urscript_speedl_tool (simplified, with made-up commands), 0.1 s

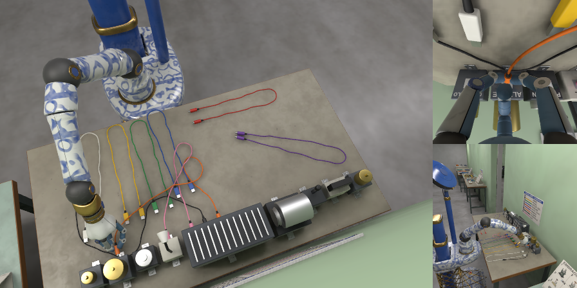R -305 1043 82, 21 82 -53, 96 -28 -7, 13, tips 0 -7 146, 10 13 142, 17 -10 95. Base. Camera 1086, 2 92 40, 100 -2 0

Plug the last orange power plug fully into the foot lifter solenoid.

speedl(in_tool([-0.013, 0.010, 0.008, 0.00, 0.00, 0.00]), a=5)
rq_move(255)
set_thumb([0.000, 0.000, 0.000])
set_index([0.000, 0.000, 0.000])
set_middle([0.000, 0.000, 0.000])
set_base([0.000, 0.000, 0.00])
